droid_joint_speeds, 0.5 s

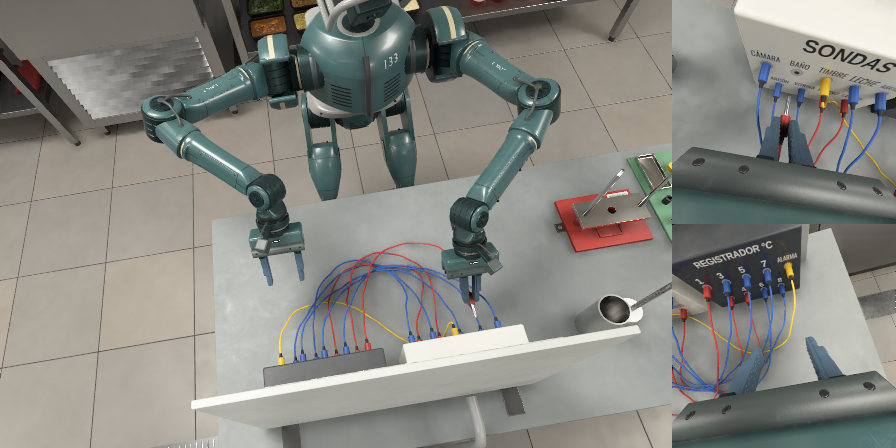R joints 120 53 -115 105 -101 64 -125, 564 -265 163, 57 -1 -82, -1 -100 1, 59. L joints 104 24 -109 75 -103 61 -122, 663 135 110, 55 1 -83, 1 -100 -1, 12. Torso joints 285. Base. Camera 950 -141 1125, -46 1 -89, 15 99 -7

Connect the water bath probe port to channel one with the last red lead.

[0.00, 0.00, 0.00, 0.00, 0.00, 0.00, 0.00, 0.46, -0.06, -0.09, 0.02, -0.20, 0.04, -0.03, -0.11, 1.00, 0.000, 0.000, 0.000, 0.000]
